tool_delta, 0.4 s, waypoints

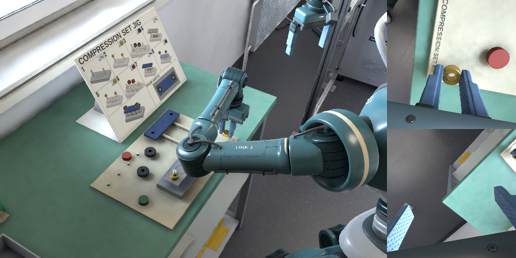R 365 607 1044, 0 100 0, -90 0 -43, 110. L 155 890 968, 0 100 0, -86 0 51, 23. Base. Camera 933, 4 67 74, 100 -5 0

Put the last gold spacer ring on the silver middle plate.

R500500500 L525506441500500500491 B500500500
